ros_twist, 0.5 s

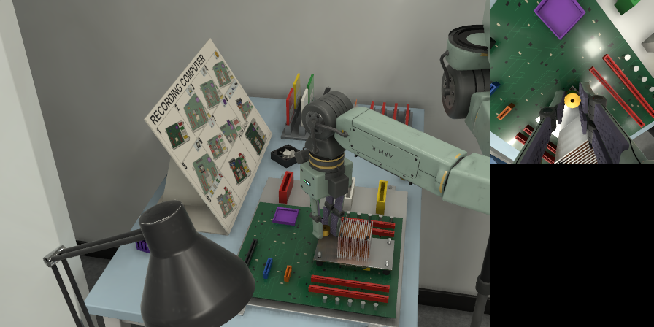R 486 210 60, 0 0 -100, -69 -72 0, 19. Base. Camera 359 1136 809, 24 -81 -54, -97 -26 -5

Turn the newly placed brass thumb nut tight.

twist: {linear: {x: 0.000, y: 0.002, z: 0.000}, angular: {x: 0.00, y: 0.00, z: 0.81}}
gripper: {position: 0.034}
cmd_vel: {linear: {x: 0.000, y: 0.000}, angular: {z: 0.000}}
